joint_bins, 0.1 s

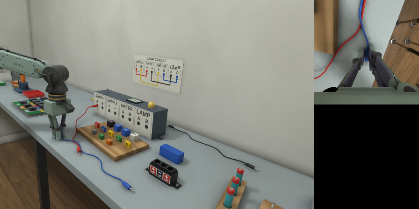R joints -63 104 92 132 -100 -79 -156, 582 -18 19, 0 0 -100, -100 2 0, 10. Torso joints 619. Base. Camera 110 -703 392, 85 45 -27, 48 -87 9

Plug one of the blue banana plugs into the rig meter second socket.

128 129 126 128 126 127 128 1 128 128 128 128
